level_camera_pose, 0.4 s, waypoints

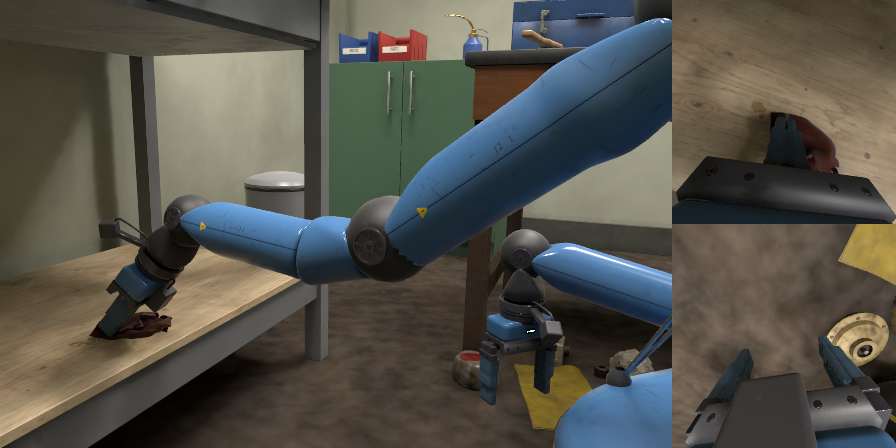R 292 433 851, 0 100 0, 93 0 36, 94. L -345 324 840, -62 77 16, 25 0 97, 2. Camera 590, 0 19 98, 100 -1 0
R573608463500600500593500536094 L414581460438577516525500597002

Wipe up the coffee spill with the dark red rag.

L410581455437576514522500598000
